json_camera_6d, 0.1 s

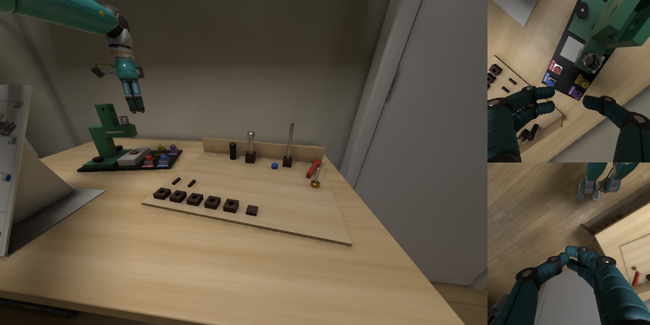R 352 -28 -98, 0 90 44, -80 -27 54, 0, tips 0 -7 145, 12 3 146, -12 3 146. L -348 -167 540, 4 91 41, -49 -34 80, 37, tips 0 28 129, 12 -26 131, -12 -26 131. Base. Head 37 26. Camera 268, 0 -90 -44
{"right": {"position": [0.352, -0.028, -0.098], "rotation": [-0.598, 0.352, -0.720, -0.801, -0.268, 0.535], "gripper": 0.000, "thumb": [0.000, -0.007, 0.145], "index": [0.012, 0.003, 0.146], "middle": [-0.012, 0.003, 0.146]}, "left": {"position": [-0.348, -0.167, 0.540], "rotation": [-0.869, 0.232, -0.436, -0.493, -0.342, 0.800], "gripper": 0.037, "thumb": [0.000, 0.028, 0.129], "index": [0.012, -0.026, 0.131], "middle": [-0.012, -0.026, 0.131]}, "base": [0.000, 0.000, 0.000], "head": [0.644, 0.454]}

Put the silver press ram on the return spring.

{"right": {"position": [0.353, -0.028, -0.098], "rotation": [-0.599, 0.352, -0.720, -0.801, -0.268, 0.535], "gripper": 0.000, "thumb": [0.000, -0.006, 0.145], "index": [0.012, 0.002, 0.146], "middle": [-0.012, 0.002, 0.146]}, "left": {"position": [-0.290, -0.161, 0.541], "rotation": [-0.979, 0.106, -0.172, -0.200, -0.397, 0.896], "gripper": 0.037, "thumb": [0.000, 0.028, 0.129], "index": [0.012, -0.027, 0.131], "middle": [-0.012, -0.026, 0.130]}, "base": [0.000, 0.000, 0.000], "head": [0.644, 0.454]}
